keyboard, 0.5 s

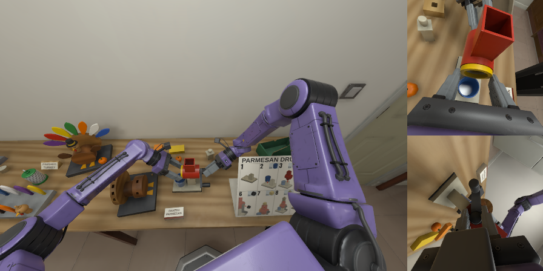R 13 576 330, -79 46 -40, 2 -63 -77, 27. L -115 575 330, 71 70 -7, 2 -12 -99, 59. Base. Camera 1547, 0 71 71, 100 0 0

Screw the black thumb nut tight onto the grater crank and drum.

R> a1 r1 k28 x27 L> f1 i27 x10
